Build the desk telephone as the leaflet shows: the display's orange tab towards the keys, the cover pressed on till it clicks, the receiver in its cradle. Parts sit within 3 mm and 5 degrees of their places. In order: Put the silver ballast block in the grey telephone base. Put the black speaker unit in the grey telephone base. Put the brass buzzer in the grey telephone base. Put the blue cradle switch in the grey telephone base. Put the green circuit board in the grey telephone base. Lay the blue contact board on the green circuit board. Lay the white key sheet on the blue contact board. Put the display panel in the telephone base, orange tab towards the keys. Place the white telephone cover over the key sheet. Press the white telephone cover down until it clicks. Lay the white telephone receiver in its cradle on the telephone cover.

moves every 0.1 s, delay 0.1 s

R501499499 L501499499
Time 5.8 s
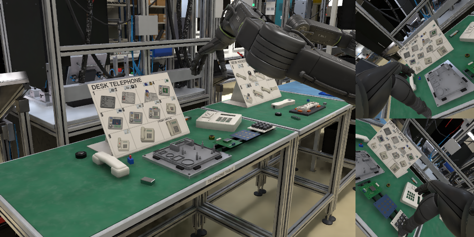C517 R591548587500600500418500558081t513490603i518589604m503589605r489590602l476588586e682522593 L525538511500600500582500442081t513510603i518411604m503410605r489410602l476412586e549513423

R501499498
R501500496497500501500
R500502491493501501500
R500503485486502502500e501500500
R499504479480503503500e503499500
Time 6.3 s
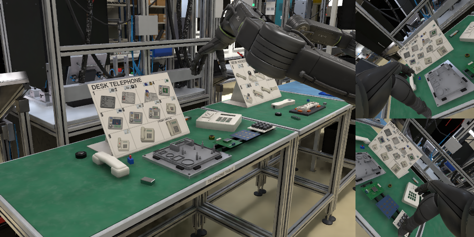C517 R591549584499600493419503558081t513490603i518589604m503589605r489590602l476588586e682522594 L525538511500600500582500442081t513510603i518411604m503410605r489410602l476412586e549513423

R499502472473505504500e506499500
R499500466466508505500e507500500
R498496461459510505500e508500500
R497488458452513505500e509501500
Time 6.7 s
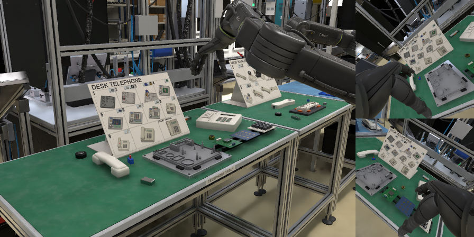C517 R590549573493592460423520560081t513490603i518589604m503590605r489590602l476588586e684522593 L525538511500600500582500442081t513510603i518411604m503410605r489410602l476412586e549513423

R496479456445517504500e510499499
R495469459439521502500e511500499
R493458465433524500500e512500499
R490447475427527498500e513500499
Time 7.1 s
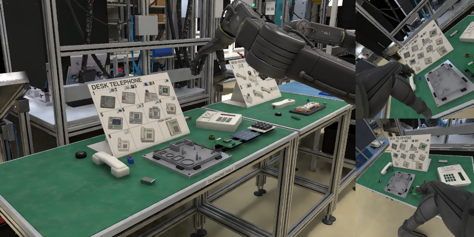C517 R587540558477550417434554551081t513490603i518589604m503590605r489590602l476588586e687521593 L525538511500600500582500442081t513510603i518411604m503410605r489410602l476412586e550513423

R488439489422530495500e513501499
R486434507417533492500e514502499
R485434527412534489500e515504499
R486440548408534486500e515505499
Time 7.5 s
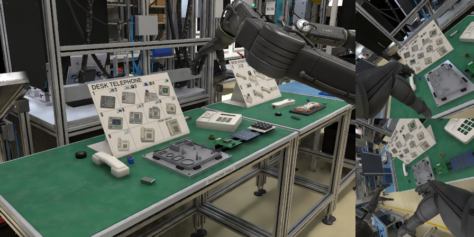C517 R583520556451484415448585514081t513490603i518589604m503590605r489590602l476588586e691521593 L525538511500600500582500442081t513510603i518411604m503410605r489410602l476412586e550513423

R487451565405533484500e515505499
R488467573407532483500e512504499
R487487573411531482500e507501499
R487509567416530481500e503499499
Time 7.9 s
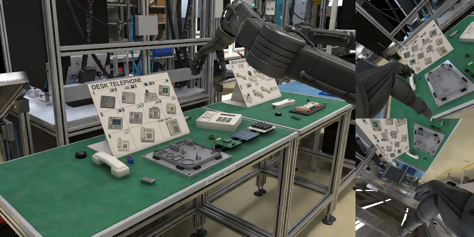C517 R576503581420440495455564438081t513490603i518589604m503590605r489590602l476588586e696522592 L525538511500600500582500442081t513510603i518411604m503410605r489410602l476412586e549513423

R490531559421529477500
R495551548425528473500
R502566538428527470500e499498500
R514580533432528467500e499503501
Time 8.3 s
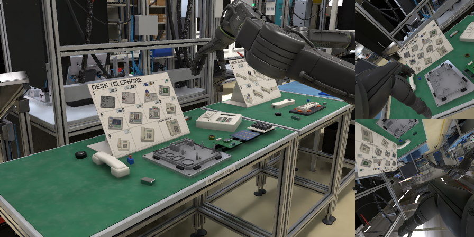C517 R573517601419487557442514420081t513490603i518589604m503590605r489590602l476588586e697521592 L525538511500600500582500442081t513510603i518411604m503410605r489410602l476412586e550513423

R528592533437528464500e504506501
R542599529442527461500e508507500 L501500499
R551596519447524461500e509508500
R555586504450519463500e508509500
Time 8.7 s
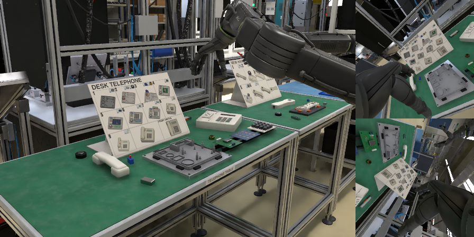C517 R585550612448558562420494440081t513490603i518589604m503590605r489590602l476588586e699524592 L525538511500600500582500442081t513510603i518411604m503410605r489410602l476412586e549513423

R555572491454514466500e508510500
R551557482458510470500e506508500
R546544479463507474500e505507500
R541533480468505479500e504507500
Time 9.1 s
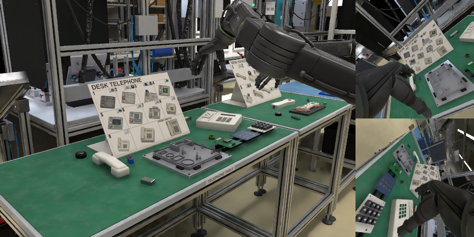C517 R602573607482594529411497454081t513490603i518589604m503590605r489590602l476588586e703527592 L525538511500600500582500442081t513510603i518411604m503410605r489410602l476412586e549513423

R536526484473504483500e504507500
R529519488479503487500
R521512492485502492500
R513506495491501495500
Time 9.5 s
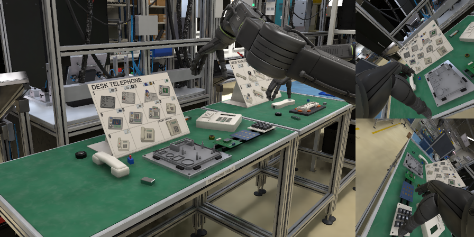C517 R613580602498600504409500458081t513490603i518589604m503590605r489590602l476588586e705529591 L525538511500600500582500442081t513510603i518411604m503410605r489410602l476412586e549513423

hold
hold
hold
hold
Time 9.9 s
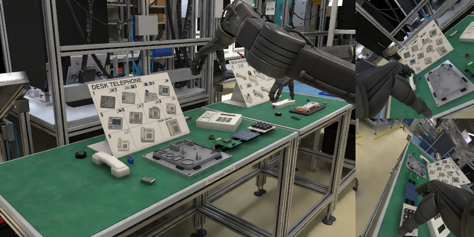C517 R615581601501600500409500458081t513490603i518589604m503590605r489590602l476588586e705530591 L525538511500600500582500442081t513510603i518411604m503410605r489410602l476412586e549513423

hold
hold
R501498498
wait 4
B504504499
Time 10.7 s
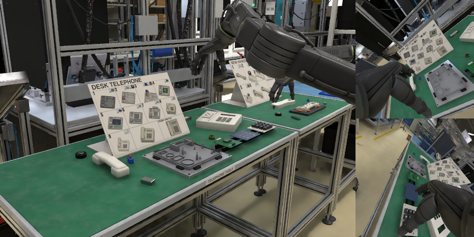C517 R615581601501600500409500458081t513490603i518589604m503590605r489590602l476588586e705530591 L525538511500600500582500442081t513510603i518411604m503410605r489410602l476412586e549513423

B509511497
B516518495
B522525494
B527532492
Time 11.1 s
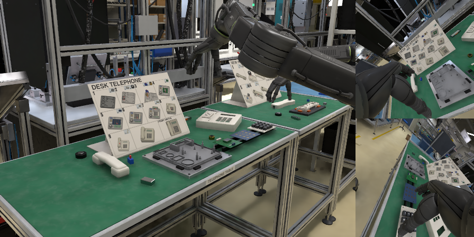C517 R608581600500600500409500459081t513490603i518589604m503590605r489590602l476588586e697530589 L517538511500600500581500441081t513510603i518411604m503410605r489410602l476412586e540513423

B532537490
B536542489
B540546488
B543549487
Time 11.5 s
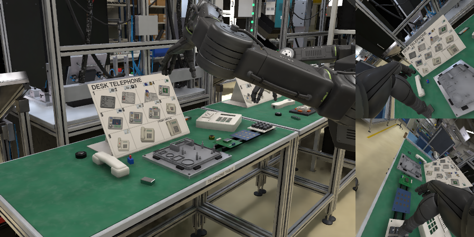C517 R589581596500600500407500462081t513490603i518589604m503590605r489590602l476588586e678530582 L496538510500600500579500438081t513510603i518411604m503410605r489410602l476412586e515513421

B545550487
B545552487
B545552487
B544551487
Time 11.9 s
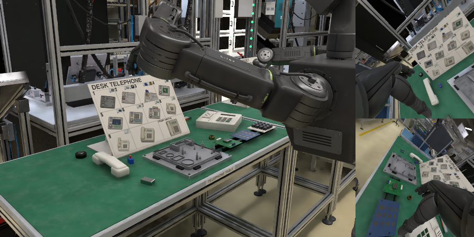C517 R565581593501600500406500466081t513490603i518589604m503590605r489590602l476588586e654530575 L468539510500600500576500435081t513510603i518411604m503410605r489410602l476412586e485513421

R501499498 B543549487
B540546488
B536541489
B532537490
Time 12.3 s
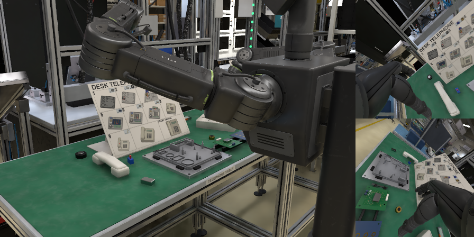C517 R543581590501600500405501469081t513490603i518589604m503590605r489590602l476588586e633530569 L443539511500600500574500433081t513510603i518411604m503410605r489410602l476412586e457513421

B528532492
B522525493
B516518495
B509511497
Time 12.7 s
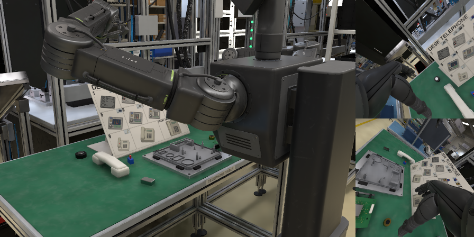C517 R531581589501600500404501472081t513490603i518589604m503590605r489590602l476588586e620530566 L429539512500600500572500431081t513510603i518411604m503410605r489410602l476412586e442513422

hold
hold
hold
hold
